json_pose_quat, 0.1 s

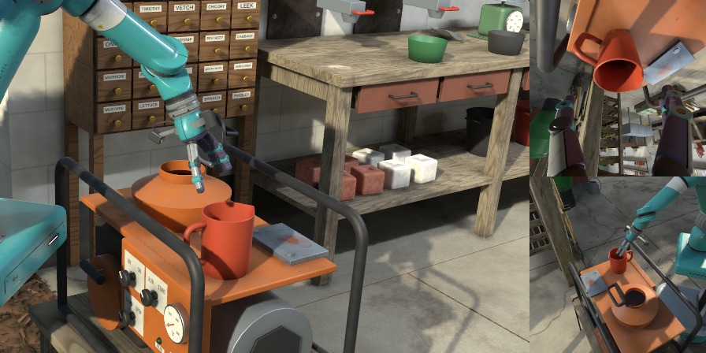R 445 215 187, 44 -6 -89, 13 99 0, 106, tips 0 -64 122, 10 62 123, -10 62 123. Camera 728 -1150 700, -13 93 -34, 99 16 7
{"arm": {"position": [0.445, 0.215, 0.187], "rotation": [0.229, 0.064, 0.971, -0.016], "gripper": 0.106, "thumb": [0.000, -0.064, 0.122], "index": [0.010, 0.062, 0.123], "middle": [-0.010, 0.062, 0.123]}}

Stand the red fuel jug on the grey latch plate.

{"arm": {"position": [0.449, 0.216, 0.179]}}
